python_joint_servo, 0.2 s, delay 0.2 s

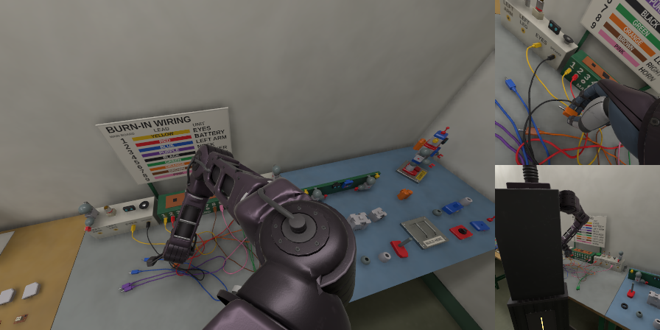R joints 70 30 -132 97 -158 70 -29, 444 -174 93, 8 8 -99, 75 -66 1, 7, tips 12 27 104, 21 46 105, 6 48 105, -8 35 47, -18 35 43. Torso joints 831. Base. Head -60 46. Camera 91 -73 793, 35 -60 -72, -87 -50 0
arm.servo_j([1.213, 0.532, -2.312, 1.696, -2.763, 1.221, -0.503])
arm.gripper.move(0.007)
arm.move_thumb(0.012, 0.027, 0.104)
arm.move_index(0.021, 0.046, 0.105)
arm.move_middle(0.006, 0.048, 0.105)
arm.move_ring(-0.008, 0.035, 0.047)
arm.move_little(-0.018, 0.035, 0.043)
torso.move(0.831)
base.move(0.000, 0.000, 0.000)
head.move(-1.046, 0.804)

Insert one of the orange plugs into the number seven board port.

arm.servo_j([1.258, 0.560, -2.308, 1.767, -2.740, 1.254, -0.521])
arm.gripper.move(0.000)
arm.move_thumb(0.015, 0.046, 0.098)
arm.move_index(0.018, 0.037, 0.102)
arm.move_middle(0.005, 0.039, 0.100)
arm.move_ring(-0.009, 0.036, 0.047)
arm.move_little(-0.018, 0.034, 0.043)
head.move(-1.044, 0.805)
